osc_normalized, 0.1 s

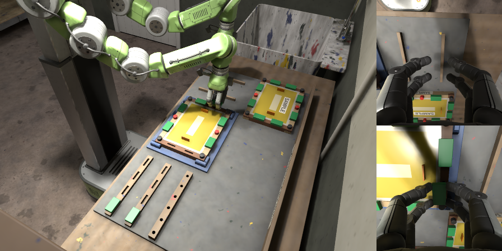R 534 70 85, 0 -1 -100, -4 100 -1, 20, tips 18 -18 146, 18 18 146, -18 18 146, -18 -18 146. L 460 315 130, 0 0 -100, 0 100 0, 30, tips 18 23 146, 18 -23 146, -18 -23 147, -18 23 147. Base. Camera 800 -720 813, -31 62 -72, 89 45 0

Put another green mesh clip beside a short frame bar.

[0.001, 0.011, -0.024, 0.000, 0.000, 0.000, 0.92, 0.000, 0.000, 0.000, 0.000, 0.000, 0.000, 0.000, 0.000, 0.000, 0.000, 0.000, 0.000, 0.000, 0.000, 0.000, 0.000, 0.000, 0.000, 0.52, 0.000, 0.000, 0.000, 0.000, 0.000, 0.000, 0.000, 0.000, 0.000, 0.000, 0.000, 0.000, 0.000, 0.000, 0.000]
